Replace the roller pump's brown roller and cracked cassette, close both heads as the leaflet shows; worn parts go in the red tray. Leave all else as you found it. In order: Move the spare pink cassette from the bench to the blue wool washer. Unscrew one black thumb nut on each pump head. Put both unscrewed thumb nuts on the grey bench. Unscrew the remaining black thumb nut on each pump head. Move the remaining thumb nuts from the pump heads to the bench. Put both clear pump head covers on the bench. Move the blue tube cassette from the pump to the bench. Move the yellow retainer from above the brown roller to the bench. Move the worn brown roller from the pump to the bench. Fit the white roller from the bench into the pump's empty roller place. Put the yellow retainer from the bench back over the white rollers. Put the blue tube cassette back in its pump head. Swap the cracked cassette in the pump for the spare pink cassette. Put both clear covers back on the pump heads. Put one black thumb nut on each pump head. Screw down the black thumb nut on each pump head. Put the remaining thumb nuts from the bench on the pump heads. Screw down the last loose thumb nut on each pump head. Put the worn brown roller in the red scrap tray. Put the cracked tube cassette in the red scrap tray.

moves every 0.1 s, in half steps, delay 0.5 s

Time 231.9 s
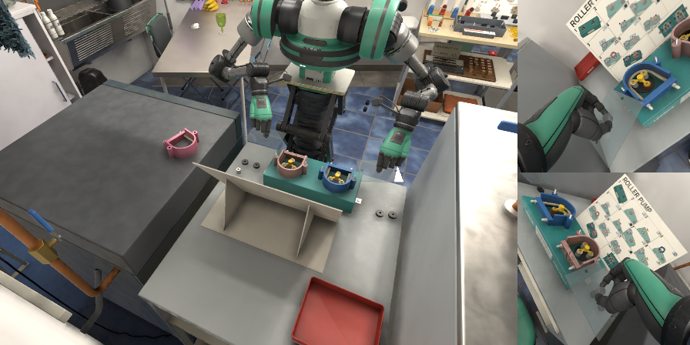C548 R500678463500600499509499400004t515533624i516561625m507544563r490541557l478540552e455658552 L596678416499600500552501586004t515467624i515439625m507456563r490458556l478459551e659650499

R493552508 L508550498
R499530502 L503528499
R500512500 L500512500
L500502500498498499500
hold
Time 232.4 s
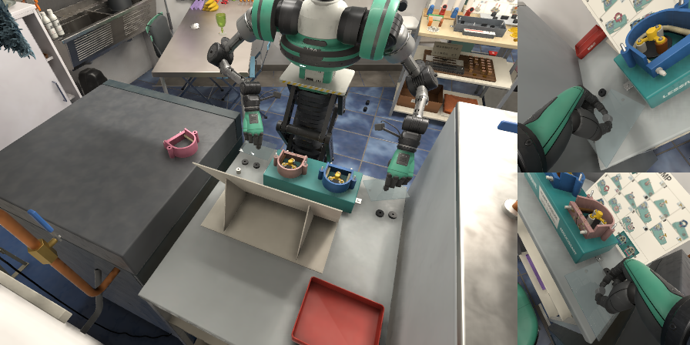C548 R493701472500600501509501400005t515533624i516561625m507545563r490542556l478541551e451653570 L607701415499600500541500591005t515467624i515439625m507455563r490457556l478458551e656655511

L499500502500500500500
Rt500504499i500496499 Lt501495499i501504499
Rt500501500i500500501 L500500500t501500500i500501500
Rt500499500i500501500 Lt500501500i500499500
Rt500498500i500501500 Lt500502500i500498500
